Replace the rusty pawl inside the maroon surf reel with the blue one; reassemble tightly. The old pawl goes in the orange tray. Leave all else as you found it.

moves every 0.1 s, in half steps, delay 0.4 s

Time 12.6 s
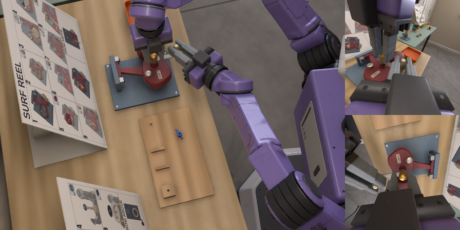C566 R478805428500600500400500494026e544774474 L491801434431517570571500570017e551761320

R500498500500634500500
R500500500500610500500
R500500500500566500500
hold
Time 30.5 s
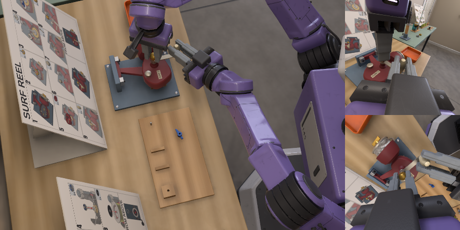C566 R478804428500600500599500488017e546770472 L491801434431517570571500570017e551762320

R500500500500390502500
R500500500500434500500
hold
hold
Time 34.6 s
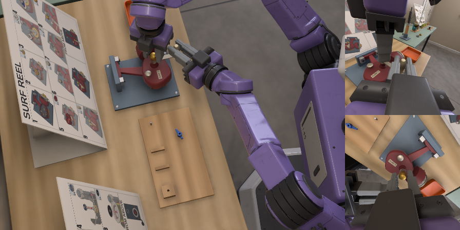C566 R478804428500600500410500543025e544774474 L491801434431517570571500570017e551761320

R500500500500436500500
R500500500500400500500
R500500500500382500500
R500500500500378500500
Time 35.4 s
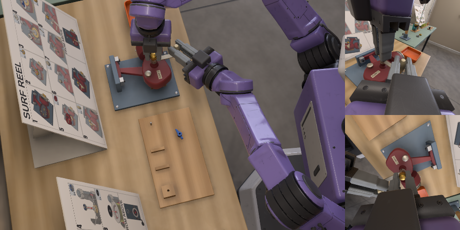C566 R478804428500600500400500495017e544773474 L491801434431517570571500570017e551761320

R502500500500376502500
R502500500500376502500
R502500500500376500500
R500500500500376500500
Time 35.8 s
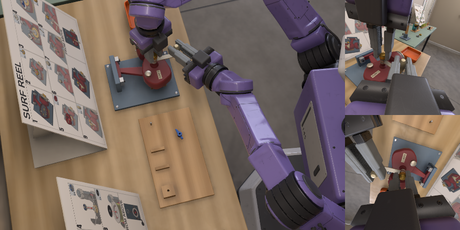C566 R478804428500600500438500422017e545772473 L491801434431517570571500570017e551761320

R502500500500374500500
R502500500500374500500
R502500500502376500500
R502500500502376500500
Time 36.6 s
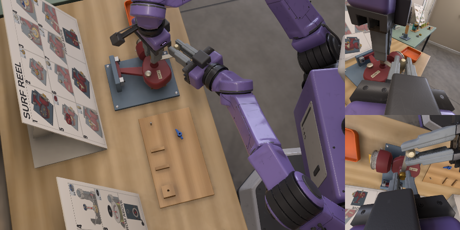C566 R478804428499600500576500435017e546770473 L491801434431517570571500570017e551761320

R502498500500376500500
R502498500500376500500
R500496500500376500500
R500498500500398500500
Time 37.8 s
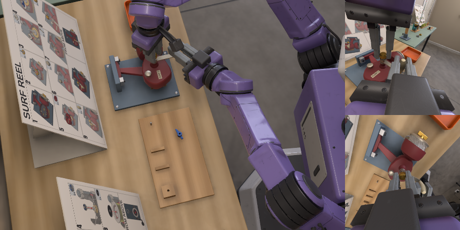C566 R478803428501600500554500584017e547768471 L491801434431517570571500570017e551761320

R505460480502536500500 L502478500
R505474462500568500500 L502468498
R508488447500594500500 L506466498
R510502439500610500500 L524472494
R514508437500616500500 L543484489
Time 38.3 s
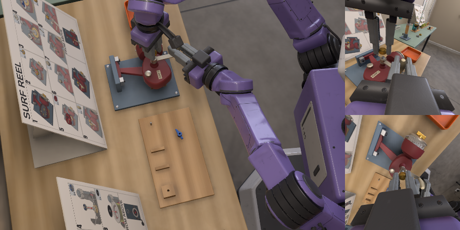C566 R478798427500600500559500581018e547766468 L491800434431517570571500570017e552761320

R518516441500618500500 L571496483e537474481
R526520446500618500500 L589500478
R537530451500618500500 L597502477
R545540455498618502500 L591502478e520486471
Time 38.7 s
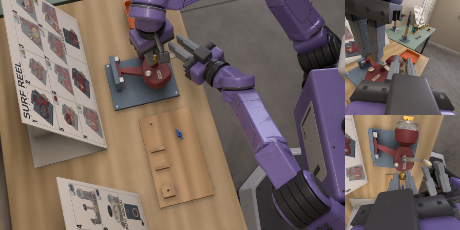C566 R479796418500600500593499537017e545765464 L493795434431517570571500570000e556757319

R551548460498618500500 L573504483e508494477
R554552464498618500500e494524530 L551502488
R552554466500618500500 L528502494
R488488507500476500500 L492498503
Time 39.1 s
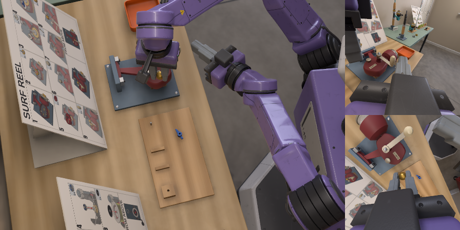C566 R485800409500600501594500466017e544766464 L508795430431517570571500570000e562753315

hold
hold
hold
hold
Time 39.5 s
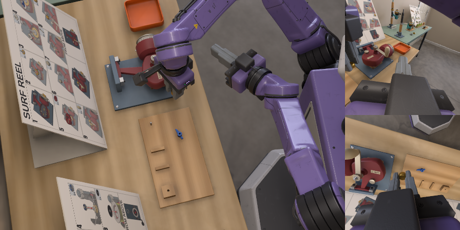C566 R494809403499600500550500414017e543769468 L517795428431517570571500570000e563753313

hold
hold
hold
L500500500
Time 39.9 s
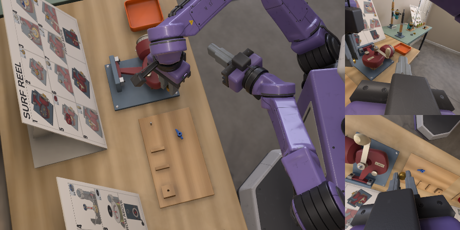C566 R489804405500600500577500436017e544768466 L514795429431517570571500570000e562753313

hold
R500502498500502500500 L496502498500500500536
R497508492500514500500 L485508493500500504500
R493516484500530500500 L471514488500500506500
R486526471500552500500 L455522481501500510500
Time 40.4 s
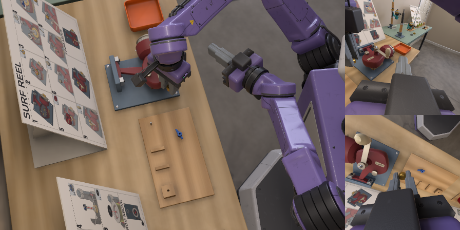C566 R489804405500600500577500436017e544768466 L514795429431517570571500570000e562753313

R481538461500570500500e478506473 L444526478501500512500
R479552457500582500500 L448526478501500512500
R481564461500578500500 L459520481501500510500e471522490
R488574473500554500500 L477510490e486512495
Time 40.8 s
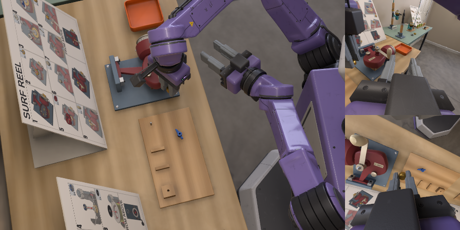C566 R488806404500600500569500428017e542769465 L511796427430516570571502570036e558755312

R495576486 L490504497500500504500e494504498
R500564496
R500546498
R500532498
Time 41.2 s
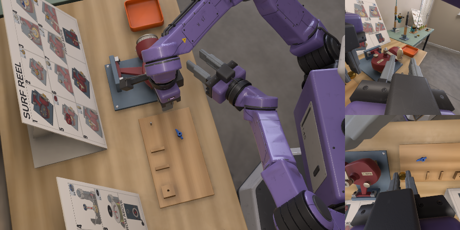C566 R485816397500600500529500404017e537771461 L502801423430511570571506570036e553760310

R500522500
R500514500
hold
hold
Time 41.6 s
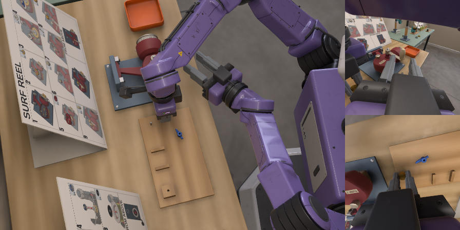C566 R484826396500600500523500403017e535775462 L502801423430510570571507570036e553760310

L491500511
L479502521502500500500
L468504532
L464506537
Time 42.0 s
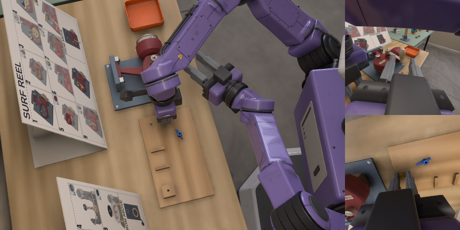C566 R484829396500600500523500403017e534776463 L502801423430510570571507570036e553760310

L466506534
L470504532
L474504528
L478502524
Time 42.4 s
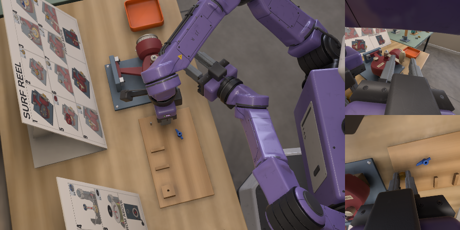C566 R484829395500600500523500403017e534776463 L497801428429509570571506570036e550762314

L485502515
hold
hold
hold
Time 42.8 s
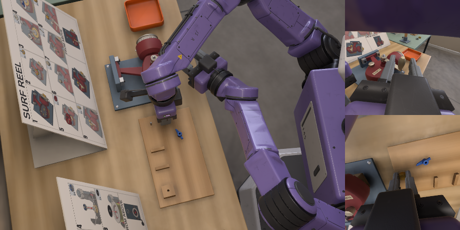C566 R484829395500600500523500403017e534776463 L492802434429509570571506570036e547765319

L500500500500500500464
hold
hold
hold
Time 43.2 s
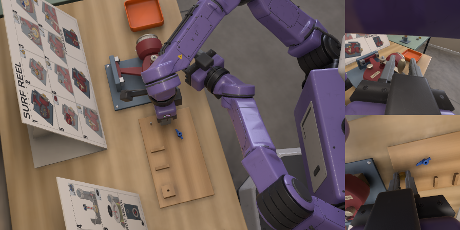C566 R484829395500600500523500403017e534776463 L491802434429509570571506570036e547765320

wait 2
L500498500500498496500
L498494500499498492500e517484507
L496492500499496486500e523480508
L496490500499496484500
L496488500499496486500
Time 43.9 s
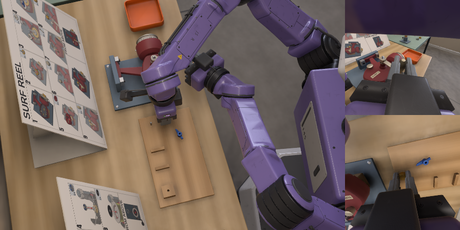C566 R484829395500600500523500403017e534776463 L491802434429509570571506570017e547765320

L498486500
L500486500
L500486498
L500488498
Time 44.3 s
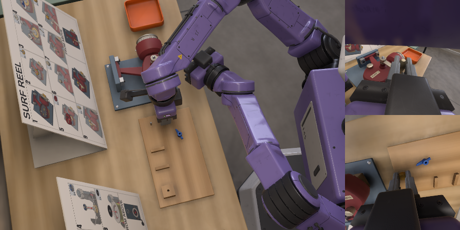C566 R484829395500600500523500403017e534776463 L491801435429515569570501572017e551762321

L500490500
hold
hold
hold
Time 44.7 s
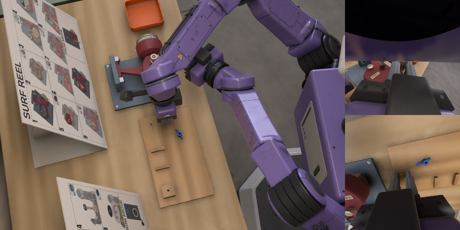C566 R484829395500600500523500403017e534776463 L490799435429517568569499572017e552761322

R500502500500500500514
R500502500500500500511
hold
hold
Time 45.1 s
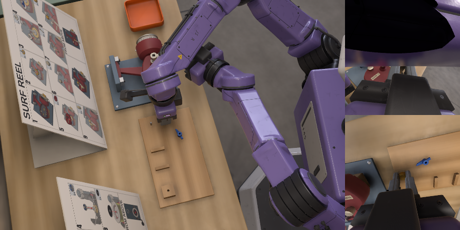C566 R484829395500600500523500403017e534776463 L490798435429517568569499572017e553760322

R502496500
R500480500
R500462502500504500492
R497448508500530500500
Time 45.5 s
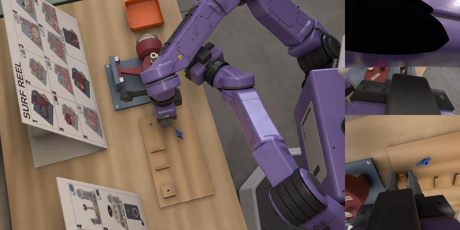C566 R484829395500600500523500403028e534776463 L490798435429517568569499572017e553760322

R495446514500560500500 L500498498
R492448523500590500500 L500488500
R490452527500606498500 L504480498
R488454529500614498500 L522478494
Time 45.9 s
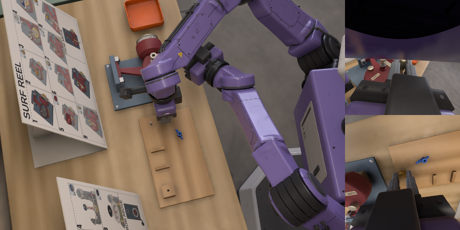C566 R484824396500600500518500402020e536774462 L490798435429517568569499572017e553760322

R488456529500616500500 L541486489498502500500
R488458531500618500500 L567494483
R488460533500618500500 L585500478500502500500e538472473
R486464535502618500500 L595502475500502500500
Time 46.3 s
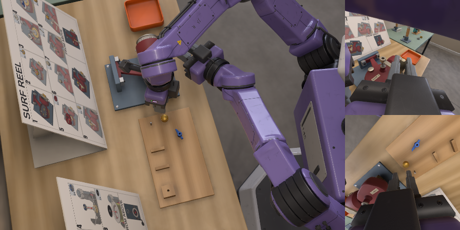C566 R482815400501600500459500409020e538771462 L491795434429517568569499572017e554759321

R485466537502618500500 L593504476500504500500e528480470
R483472539500618500500 L577502481e508494469
R483474543500618500500 L557502486e500500476
R481478545500618500500 L532502494e499500488
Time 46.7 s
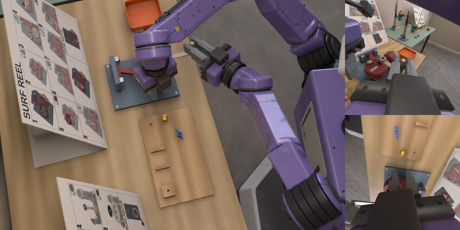C566 R480807406500600499409500459020e540769463 L505795431430517569570500571017e561754317

R481480545500616498500 L514500497
R485498539500602498500
R486518533500584500500
R491542521500552500500
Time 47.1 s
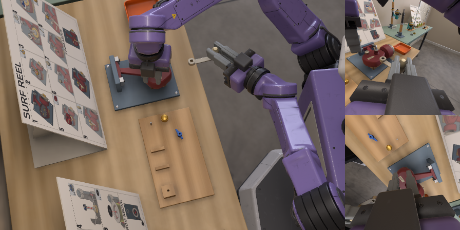C566 R477803414500600500405500530020e542768463 L516795428431517570571500570017e562753312

R497554510
R500550502
R500538500
R500522500
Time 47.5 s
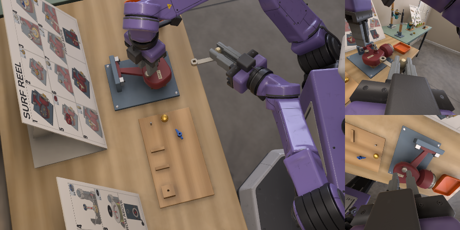C566 R474805420500600499434500575020e542770466 L517795428431517570571500570017e562753312

R500510500500500500480
hold
hold
R500500500
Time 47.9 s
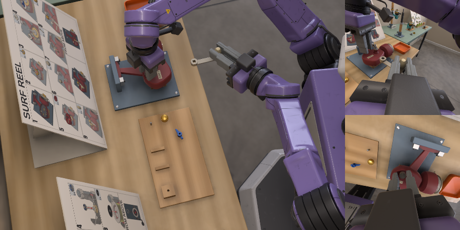C566 R474812420500600499436500577020e541773469 L517795428431517570571500570017e562753312

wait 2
R500500500502456500500
R500500500502412500500
R500500500500380500500
R500500500500374502500
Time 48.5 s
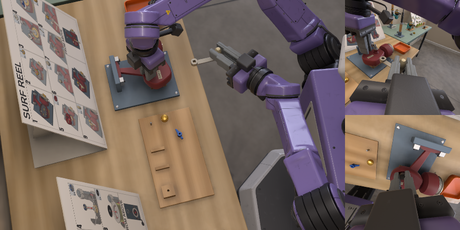C566 R474812420500600499436501577014e541773469 L517795428431517570571500570017e562753312

R500500500500372502500
R500500500500372500500
R500500500500372500500
R500500500500372500500
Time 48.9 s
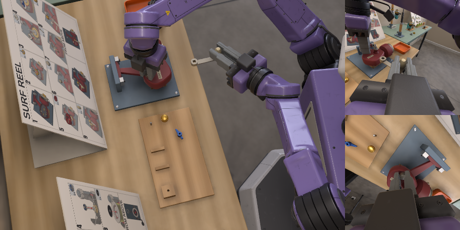C566 R474812420500600500403500526014e541772469 L517795428431517570571500570017e562753312

R500500500500370500500
R500500500500370500500
R500500500500372500500
R502500500500372500500
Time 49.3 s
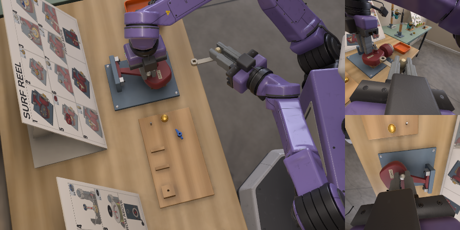C566 R474812420500600500413500450014e541772469 L517795428431517570571500570017e562753312

R500500500500372500500
R500500500500370500500
R502500500500372500500
R502500500500372500500
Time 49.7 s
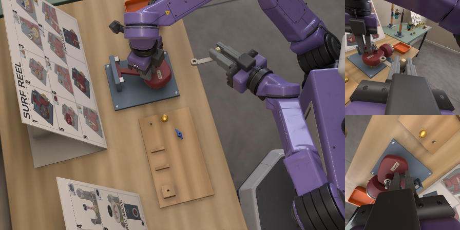C566 R474812420500600500475500403014e541772468 L517795428431517570571500570017e562753312

R500500500500372500500
R500500500500370500500
R502500500500372500500
R502500500500372500500
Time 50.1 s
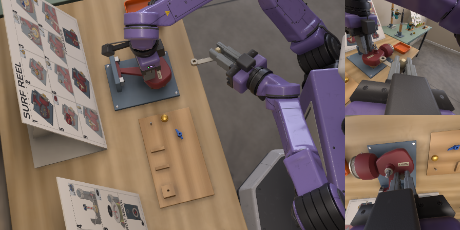C566 R474812420500600500551500414014e541771468 L516795428431517570571500570017e562753312

R502500500500372500500
R502500500500372500500
R502500500500372500500
R500500500500372500500
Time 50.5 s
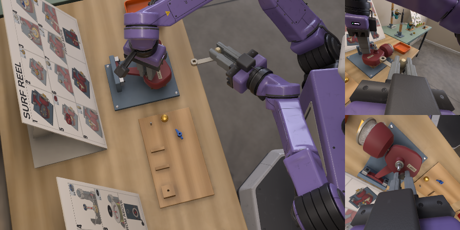C566 R474812420500600501597500476014e541771468 L516795428431517570571500570017e562753312

R500500500500370500500
R500500500500378500500
R500500500500416500500
R500500500500458500500
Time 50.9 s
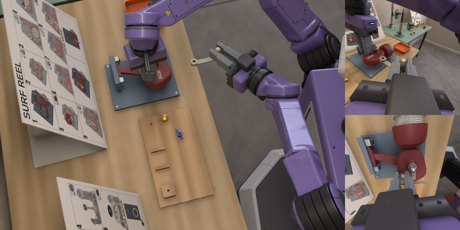C566 R474812420500600501585500552014e542771468 L516795428431517570571500570017e562753312

hold
hold
hold
R500500500500500500515
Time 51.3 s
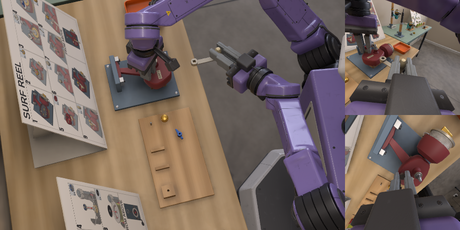C566 R474812420500600500544500590013e542771468 L517795428431517570571500570017e562753312

R500500500500500500507
hold
hold
R502500500500508500500
R500500500500546500500
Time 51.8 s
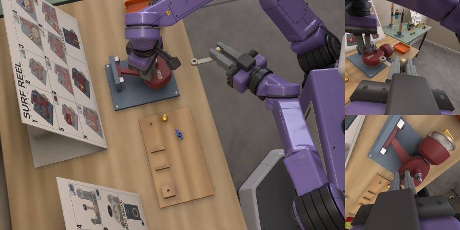C566 R474812420500600500543500590023e542771468 L517795428431517570571500570017e562753312

R500498500500590500500
R500498500500622500500
R500500500500632500500
R500500500500634500500
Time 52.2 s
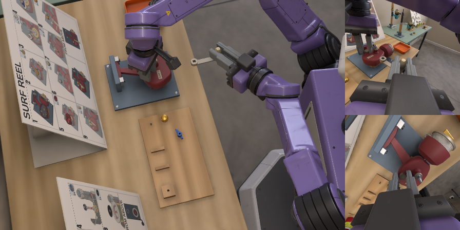C566 R474812420500600500546500589020e542771468 L517795428431517570571500570017e562753312

R500500500500634500500
R502500500500636500500
R502500500500636500500
R500500500500636502500
